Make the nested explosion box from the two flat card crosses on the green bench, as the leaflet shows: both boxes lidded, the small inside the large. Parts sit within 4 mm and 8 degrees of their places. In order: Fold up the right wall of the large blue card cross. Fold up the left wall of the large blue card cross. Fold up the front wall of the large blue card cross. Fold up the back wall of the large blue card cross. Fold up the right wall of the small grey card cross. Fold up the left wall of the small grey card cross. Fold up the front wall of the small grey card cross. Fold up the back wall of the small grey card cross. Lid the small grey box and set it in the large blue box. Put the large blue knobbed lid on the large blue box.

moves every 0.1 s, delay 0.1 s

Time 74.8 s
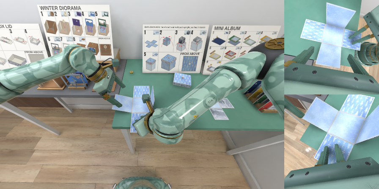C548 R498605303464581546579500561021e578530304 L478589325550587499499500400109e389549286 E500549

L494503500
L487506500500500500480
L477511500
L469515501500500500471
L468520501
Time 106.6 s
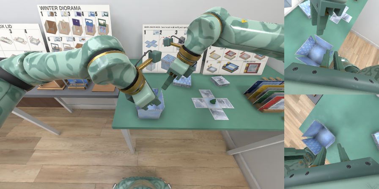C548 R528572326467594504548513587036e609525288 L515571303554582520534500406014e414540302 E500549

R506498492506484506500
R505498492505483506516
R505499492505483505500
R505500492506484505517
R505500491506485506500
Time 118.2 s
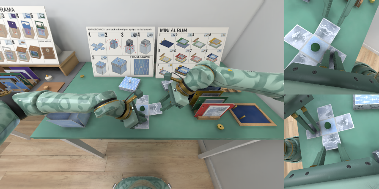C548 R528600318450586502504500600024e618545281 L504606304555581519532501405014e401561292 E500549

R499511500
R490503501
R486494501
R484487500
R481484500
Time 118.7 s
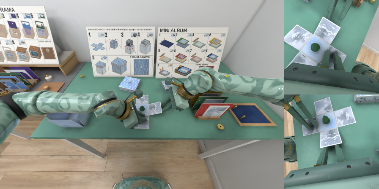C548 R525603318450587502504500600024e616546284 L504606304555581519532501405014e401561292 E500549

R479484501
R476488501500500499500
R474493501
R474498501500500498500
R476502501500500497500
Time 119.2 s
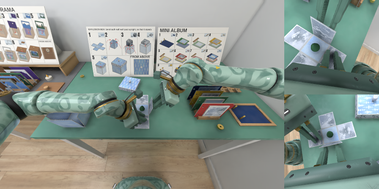C548 R512596318451587502504500600024e605544292 L504606304555581519532501405014e401561292 E500549

R482505501500500497500
R488505500500500497500
R494503500
hold
hold
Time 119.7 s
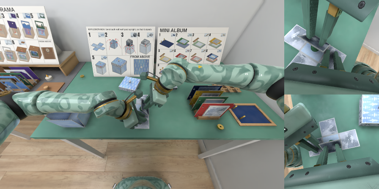C548 R505598319455590502504500600024e599543296 L504606304555581519532500405014e401561292 E500549

hold
hold
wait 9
R502499500
R505497500500500501500
R513495499500500503500
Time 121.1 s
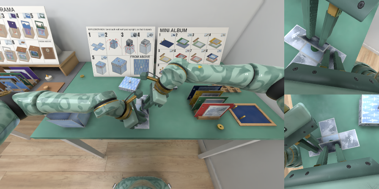C548 R506598319455589502504500600024e600543296 L504606304555581519532500405014e401561292 E500549

R521495499500500504500
R527499499500500503500
R528503499500500502500
R522504499e518498486
R514504499
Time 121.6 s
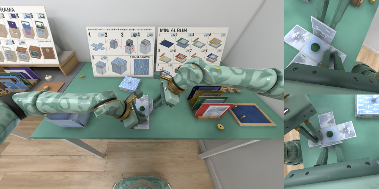C548 R518597318450587502504500600024e612544287 L504606304555581519532501405014e401561292 E500549

R507503500500500500500
hold
hold
hold
hold
R503500495 L496498500
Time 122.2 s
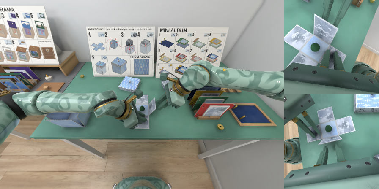C548 R521598318450587502504500600024e614544286 L504606304555581519532501405014e401561292 E500549

R506499488500502500500 L492491501499501501516
R506498483500505500500 L486483505500506501500
R504498482500509500497 L481480508500510502526
R500498486500513500500 L477483513500514503500
R495498491500517500500 L475489516499517503523
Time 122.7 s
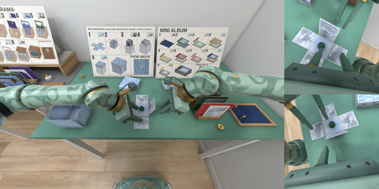C548 R523597310451587509518500598021e618544281 L495598307554583511519501402055e394553289 E500549

R492497493500518500500 L473495518499516503500
R492496493500518500496 L472501518500514503507
R493496492500518500500 L475509515500509503500
R493497492500519500500 L480516512500504503500
R493497493500519500500 L488519507500502503500
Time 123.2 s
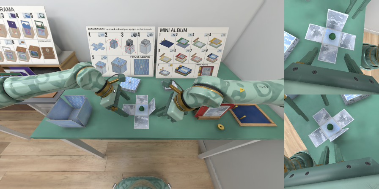C548 R519596306457587526550499586017e615545285 L482601316551586499498500400086e388550285 E500549

R492497493500518500497 L495517503
R488499494500516500500 L499512501
R481503496500513500500 L500508499
R471508500499508500500 L500504499
R464512503499504500500
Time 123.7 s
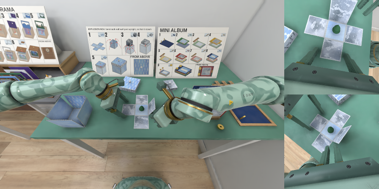C548 R510597304465587536571500570014e600547295 L481606317550586499497500400085e389552285 E500549

R466515504e462507518
R475516503 Le500498500
R486516502
R496515500
R499511500
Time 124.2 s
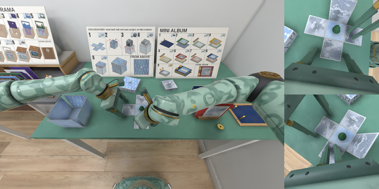C548 R498606306466587536572500569014e588552300 L481606317550586499497500400085e389551285 E500549

R500507500
R500506500
L500503500
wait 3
L499503500500500500495
L498503500500500500490
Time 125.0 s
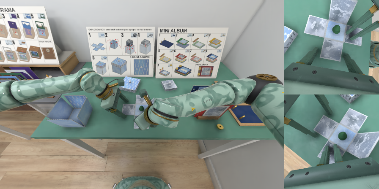C548 R498606306465586537572500569014e588552300 L481606318550586499497500400085e389552286 E500549

L498502500
L497502501500500501480
hold
L498502500
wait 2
L498500500
L499496500
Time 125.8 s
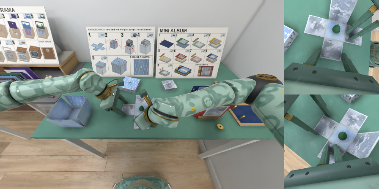C548 R498606306465586537572500569014e588552300 L480606318550586499497500400066e388552285 E500549

L500490500
L501485500
L504483500
L506483500
L508484500
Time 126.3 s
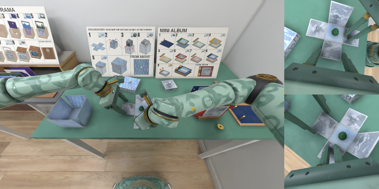C548 R498606306465586537572500569014e588552300 L481600317550587499498500400066e389548287 E500549

L509486500
L508489500
L506492500500500499513
hold
hold
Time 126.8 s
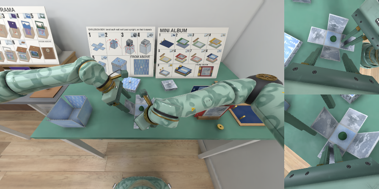C548 R498606306465586537572500569014e588552300 L485595317550587499498500400079e392546289 E500549

hold
L499501500500500500494
L493503500
L486506501500500500480
L477510501
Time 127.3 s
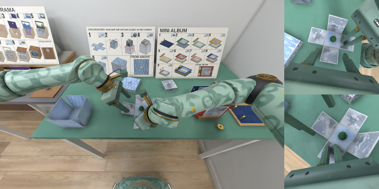C548 R498606306465586537572500569014e588552300 L483596317550587499498500400059e389547287 E500549

L471515501500500500471
L476518500
L487518500
L500512501
L509503500
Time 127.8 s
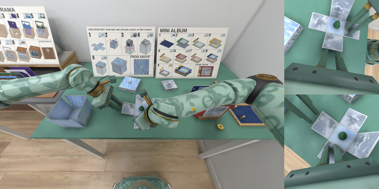C548 R498606306465586537572500569014e588552300 L473604318550586499498500400024e384550281 E500549

L514494499
L517488499
L519485500
L521484500
L525487500
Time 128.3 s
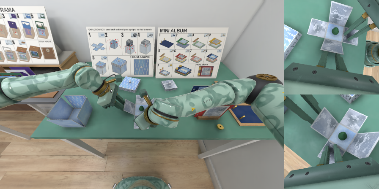C548 R498606306465586537572500569014e588552300 L481599317550587499498500400024e390548287 E500549

L526492500500500501500
L526498499500500502500e523494518
L524503499500500503500
L519504500500500503500
L512504500500500502500
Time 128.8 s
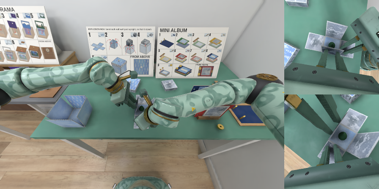C548 R498606306465586537572500569014e588552300 L495597317547589499498500400024e401546295 E500549

L506503500
hold
hold
hold
hold
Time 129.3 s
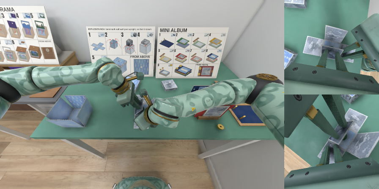C548 R498606306465586537572500569014e588552300 L497598317545589499498500400024e403546296 E500549

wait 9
L498499501
L494497501
L487495500500500498500
L479495500500500496500
L472499501500500496500
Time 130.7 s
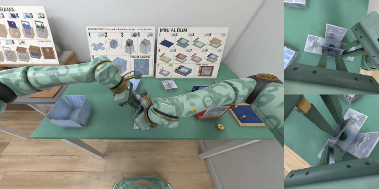C548 R498606306465586537572500569014e588552300 L493596317547588499498500400024e397546293 E500549

L471503501
L477505501
L486505500
L493503500500500500500
hold
